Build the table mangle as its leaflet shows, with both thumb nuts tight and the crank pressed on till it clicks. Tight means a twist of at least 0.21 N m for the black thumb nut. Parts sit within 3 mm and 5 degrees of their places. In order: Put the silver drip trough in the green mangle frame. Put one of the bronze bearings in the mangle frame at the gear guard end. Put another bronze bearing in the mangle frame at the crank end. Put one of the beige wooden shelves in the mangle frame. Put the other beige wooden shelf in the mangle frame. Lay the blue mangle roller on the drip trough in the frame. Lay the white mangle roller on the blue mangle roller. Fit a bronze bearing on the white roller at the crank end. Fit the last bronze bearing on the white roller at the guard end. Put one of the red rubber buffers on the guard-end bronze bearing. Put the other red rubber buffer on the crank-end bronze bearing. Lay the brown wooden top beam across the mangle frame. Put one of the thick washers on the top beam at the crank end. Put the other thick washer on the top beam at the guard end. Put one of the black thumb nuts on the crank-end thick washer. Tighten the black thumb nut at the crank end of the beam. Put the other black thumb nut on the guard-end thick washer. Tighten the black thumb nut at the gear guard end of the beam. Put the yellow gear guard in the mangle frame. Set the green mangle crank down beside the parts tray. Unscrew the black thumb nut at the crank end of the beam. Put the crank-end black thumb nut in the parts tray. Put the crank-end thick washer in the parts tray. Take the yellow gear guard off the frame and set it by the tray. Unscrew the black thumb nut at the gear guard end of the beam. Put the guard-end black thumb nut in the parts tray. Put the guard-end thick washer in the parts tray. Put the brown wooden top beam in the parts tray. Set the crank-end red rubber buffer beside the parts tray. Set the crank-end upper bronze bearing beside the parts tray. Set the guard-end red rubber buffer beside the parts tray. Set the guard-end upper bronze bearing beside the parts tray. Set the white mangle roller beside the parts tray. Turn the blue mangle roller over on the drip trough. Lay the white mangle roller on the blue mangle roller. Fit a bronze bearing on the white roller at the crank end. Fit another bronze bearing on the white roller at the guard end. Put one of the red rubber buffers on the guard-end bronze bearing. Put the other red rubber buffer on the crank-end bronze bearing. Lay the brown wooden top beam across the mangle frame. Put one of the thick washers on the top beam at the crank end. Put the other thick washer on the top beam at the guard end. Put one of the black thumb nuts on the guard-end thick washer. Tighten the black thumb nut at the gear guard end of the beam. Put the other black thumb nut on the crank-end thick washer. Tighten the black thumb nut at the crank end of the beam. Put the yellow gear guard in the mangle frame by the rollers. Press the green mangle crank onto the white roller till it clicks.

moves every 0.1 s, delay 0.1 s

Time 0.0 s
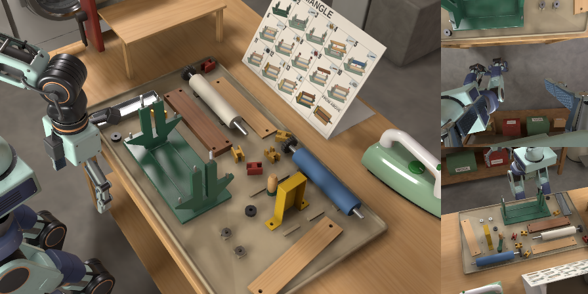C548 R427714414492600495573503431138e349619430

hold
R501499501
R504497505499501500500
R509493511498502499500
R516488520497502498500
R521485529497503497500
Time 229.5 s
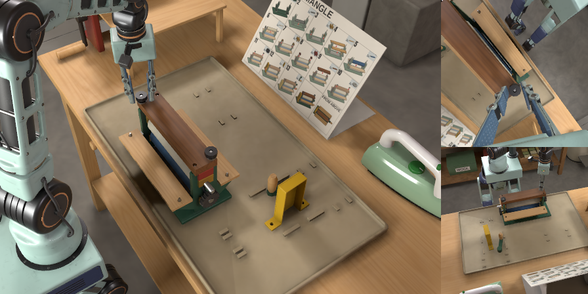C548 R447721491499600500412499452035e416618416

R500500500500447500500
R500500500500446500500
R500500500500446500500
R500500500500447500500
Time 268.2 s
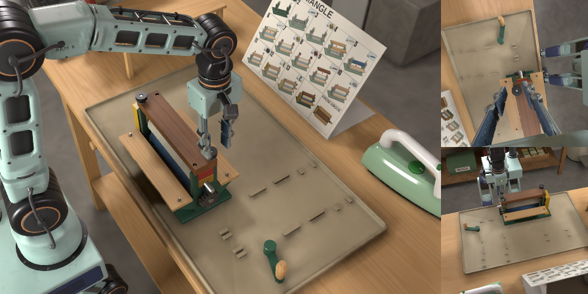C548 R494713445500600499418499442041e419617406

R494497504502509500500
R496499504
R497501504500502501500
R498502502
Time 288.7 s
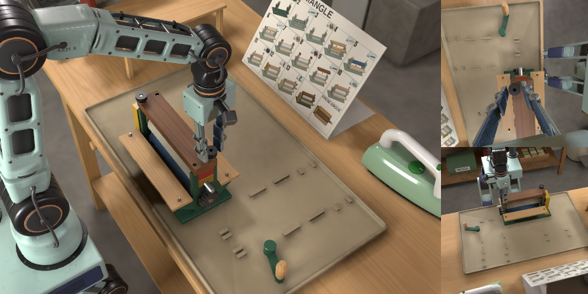C548 R492721447499600500417499445035e420617407

R500500500500552500500
R500500500500553500500
R500500500500549500487
R500500500500531500500
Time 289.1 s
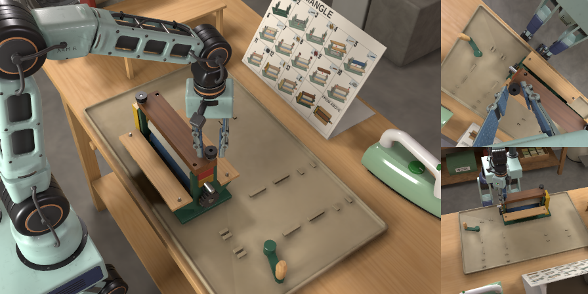C548 R491721447499600500402499518035e420617408

R500500500500507500500
R499500500500479500500
R499500500500457500500
R499500500500448500493
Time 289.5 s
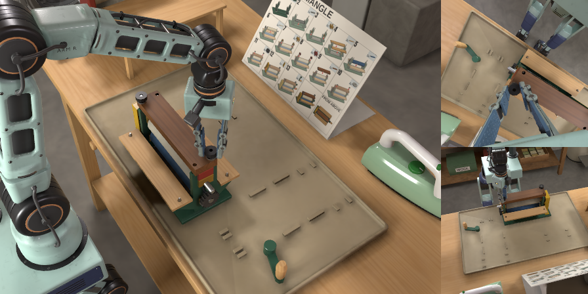C548 R491721447500600500401500485028e420617407

R500500500500447500504
R500500500500447500500
R500500500500446500500
R500500500500445499500
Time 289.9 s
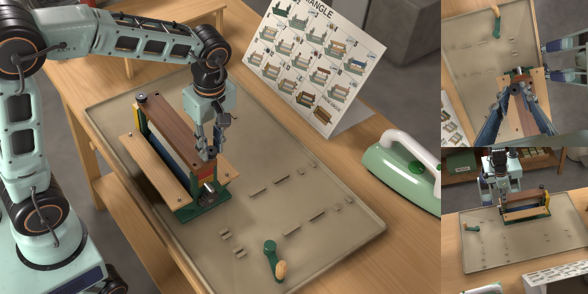C548 R491721447499600500441500419028e420617407

R500500500500445499500
R501500500500446500500
R501500501500447500500
R501500501500446499500
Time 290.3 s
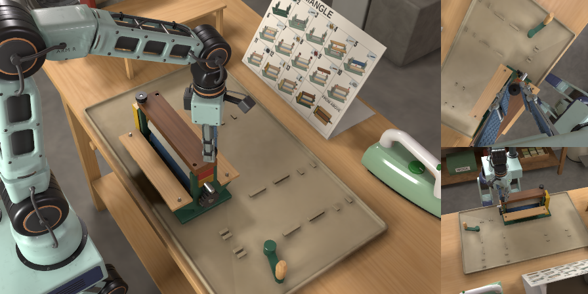C548 R491721446499600500509500400028e420617407

R501500501500446499500
R501500501500446499500
R500500501500447500500
R500500502500446500500
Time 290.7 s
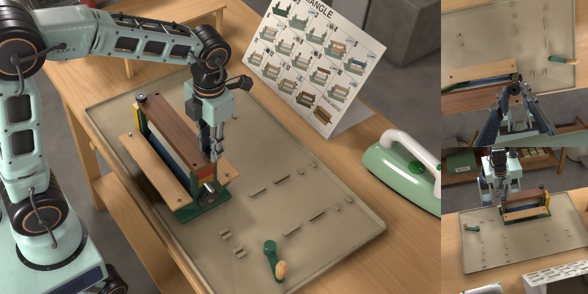C548 R491721446499600500583501445027e420617407

R500500502500446500500
R500500502500446499500
R500500502500446499500
R500499502500447500500
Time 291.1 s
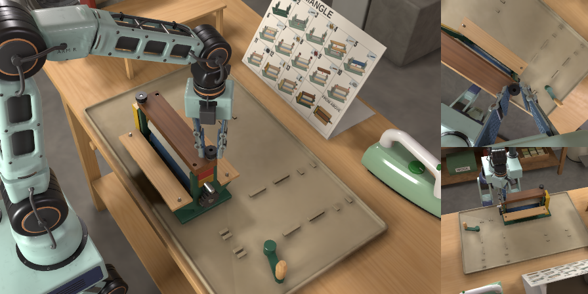C548 R492721446500600500597500522027e420617407

R500499501500447500500
R499499501500446500500
R499499501500446500500
R499499501500446500500
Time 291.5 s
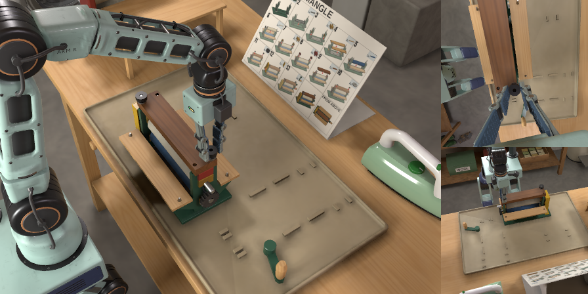C548 R492721446499600500551500586027e420617407

R499499501500446500500
R499499501500446500500
R499499501500450499500
R499499501500469499500
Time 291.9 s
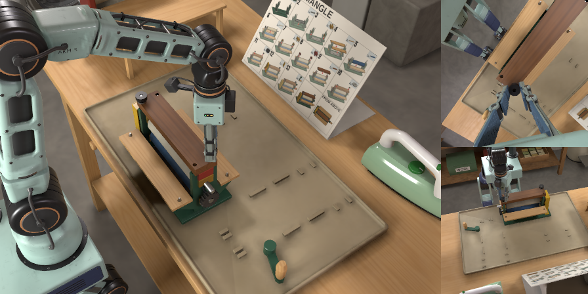C548 R492721446499600500485500599027e421617407

R499500501500489500500
hold
hold
R499500501500506500515
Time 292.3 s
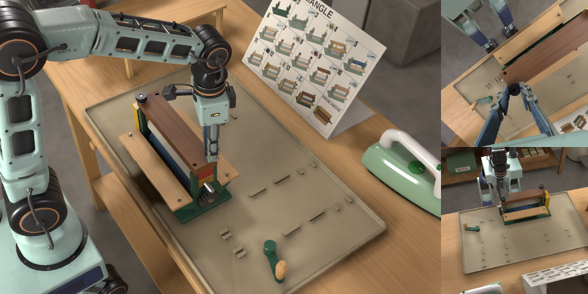C548 R492721446500600500476500597028e421617407

R499500501500515500508
R500499500500531500500
R500500499500545500500
R500500500500551500500
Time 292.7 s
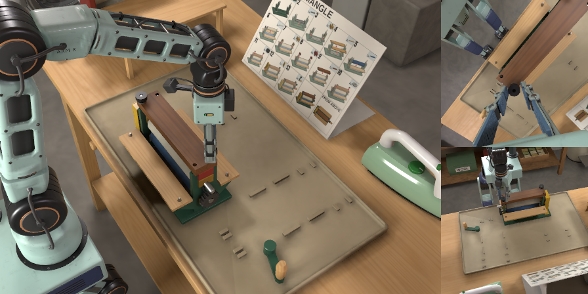C548 R491721447500600500527500596035e420617407

R500500500500552501500
R500500500500553501500
R500500500500553500500
R500500500500553500500
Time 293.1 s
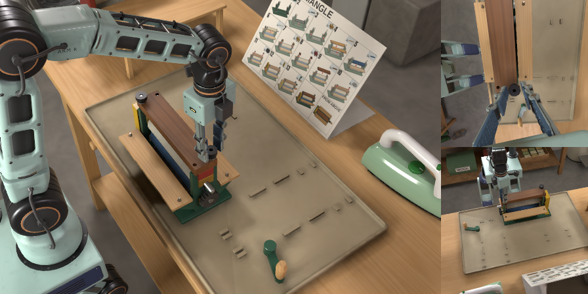C548 R491721447500600500582500557035e420617407

R500500500500553500500
R500500500500552500500
R500500500501552500500
R500500500501553500500
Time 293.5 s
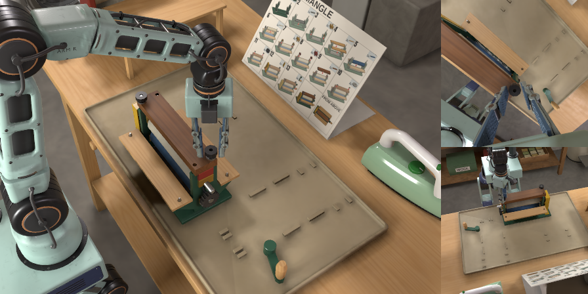C548 R491721447500600500596500472035e420617407

R500500500500553501500
R500500500500552501500
R500500500500552500500
R500500500500553500500
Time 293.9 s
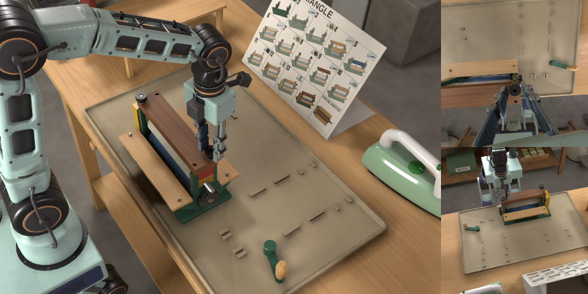C548 R491721447499600500556500417035e420617407

R500500500500553500500
R500500500501552500500
R500500500501552500500
R500500500500553500500
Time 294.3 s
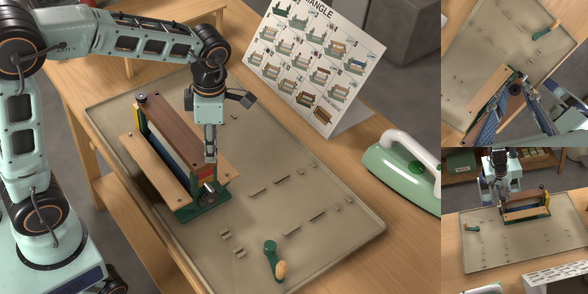C548 R491721447500600500481500402035e420617407

R500500500500553501500
R500500500500553500500
R500500500500552500500
R500500500500552500500
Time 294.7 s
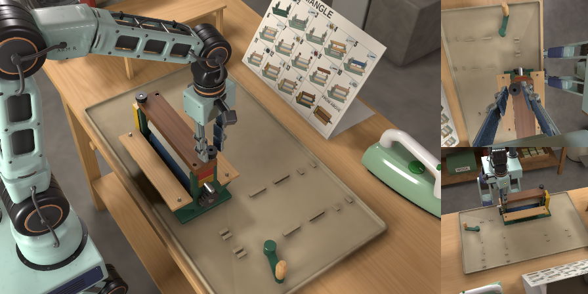C548 R491721447499600500412499453035e420617407

R500500500501553500500
R500500500501553500500
R500500500500549500487
R500500500500530500500
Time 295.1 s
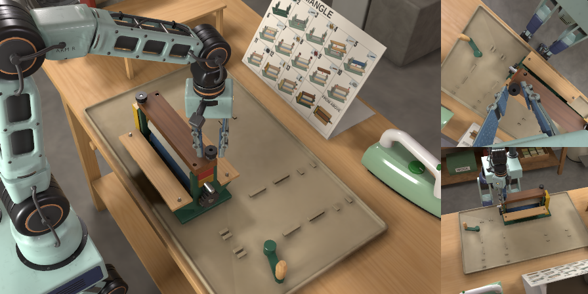C548 R491721447500600500402500518034e420617407

R500500500500507500500
R499500500500479500500
R499500500500457500500
R499500500500448500492
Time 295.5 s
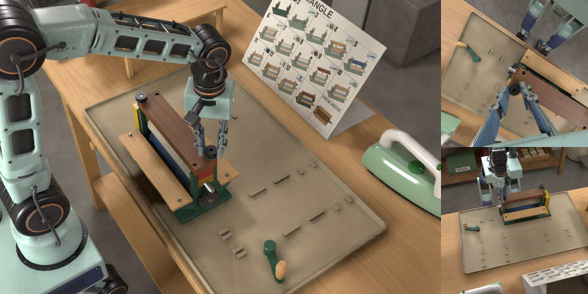C548 R492721447500600500400500495029e420617407

R500500500499447500500
R500500500499447500500
R500500500500446500500
R500500500500446500500
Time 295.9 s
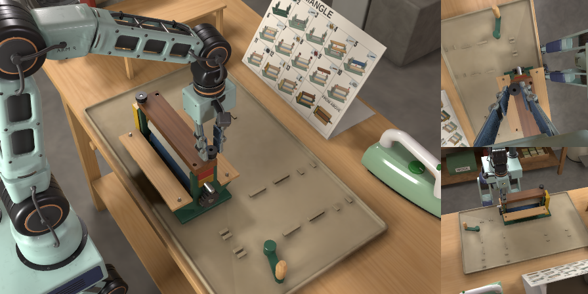C548 R491721447499600500442500418029e420617407

R500500500500446500500
R500500500500447500500
R500500501500446499500
R500500501500446499500
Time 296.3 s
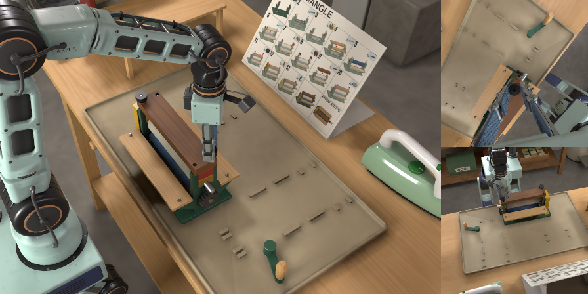C548 R491721446499600500508500400029e420617407

R501500501500446500500
R501500501500447500500
R500500501500446500500
R500500501500446499500
